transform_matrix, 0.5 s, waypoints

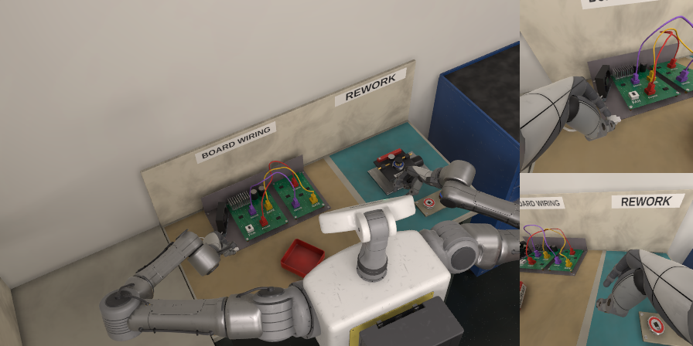R 443 -351 151, 7 57 -82, 99 -13 0, 15, tips 15 28 134, 16 72 136, 7 47 80, -11 43 71. L 552 219 63, 4 -47 -88, -100 -6 -1, 2, tips 16 -37 133, 17 -63 135, 7 -49 68, -11 -47 60. Base. Camera -529 407 1690, 62 -19 -76, -39 -91 -10
right matrix: 0.104 0.992 0.072 0.443 0.810 -0.126 0.573 -0.351 0.578 -0.001 -0.816 0.151; gripper: 0.015; thumb: 0.015 0.028 0.134; index: 0.016 0.072 0.136; middle: 0.007 0.047 0.080; ring: -0.011 0.043 0.071
left matrix: 0.051 -0.998 0.039 0.552 -0.882 -0.063 -0.466 0.219 0.468 -0.011 -0.884 0.063; gripper: 0.002; thumb: 0.016 -0.037 0.133; index: 0.017 -0.063 0.135; middle: 0.007 -0.049 0.068; ring: -0.011 -0.047 0.060
base: 0.000 0.000 0.000

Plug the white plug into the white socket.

right matrix: 0.103 0.992 0.072 0.443 0.809 -0.126 0.574 -0.352 0.578 -0.001 -0.816 0.150; ring: -0.011 0.043 0.072
left matrix: 0.049 -0.999 0.023 0.585 -0.995 -0.046 0.087 0.179 -0.086 -0.027 -0.996 0.098; gripper: 0.000; thumb: 0.020 -0.072 0.116; index: 0.024 -0.028 0.116; ring: -0.011 -0.046 0.061
